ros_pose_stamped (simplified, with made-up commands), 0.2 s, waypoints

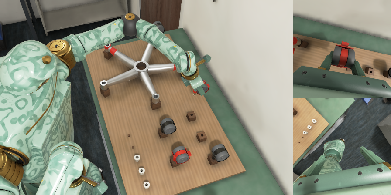R 332 -244 305, 0 0 -100, 0 -100 0, 110. L 637 353 143, 36 22 -91, 50 -87 0, 49. Base. Camera 577 -526 1189, -11 59 -80, 98 20 1
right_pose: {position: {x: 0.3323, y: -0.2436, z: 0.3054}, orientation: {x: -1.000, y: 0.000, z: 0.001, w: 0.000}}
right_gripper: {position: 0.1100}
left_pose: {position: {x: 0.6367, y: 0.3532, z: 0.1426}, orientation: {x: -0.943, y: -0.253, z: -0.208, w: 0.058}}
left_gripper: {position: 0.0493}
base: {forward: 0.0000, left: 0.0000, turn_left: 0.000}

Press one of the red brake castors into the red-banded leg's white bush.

right_pose: {position: {x: 0.3320, y: -0.2438, z: 0.3055}, orientation: {x: -1.000, y: 0.000, z: 0.000, w: 0.000}}
left_pose: {position: {x: 0.6048, y: 0.4440, z: 0.1579}, orientation: {x: -0.945, y: -0.251, z: -0.203, w: 0.060}}
left_gripper: {position: 0.0394}
